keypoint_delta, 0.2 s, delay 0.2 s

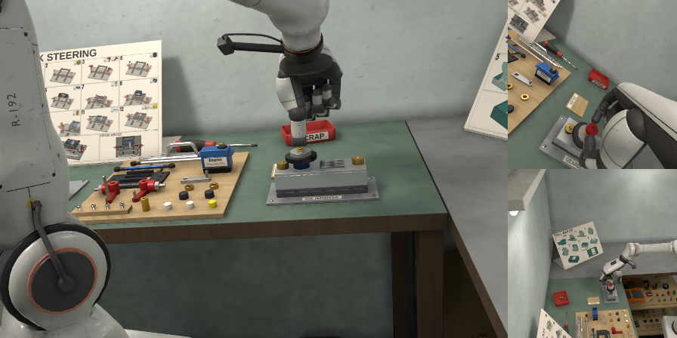R 53 300 946, 1 100 2, 13 -2 99, 15, tips 25 41 154, 25 91 156, 9 63 90, -14 60 80, -31 59 72. Base. Camera 400, -4 34 94, 99 11 0

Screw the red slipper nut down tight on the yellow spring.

R501499500499499495500499504t500498500i499503500m500499514r500498508l501497511 B500500500
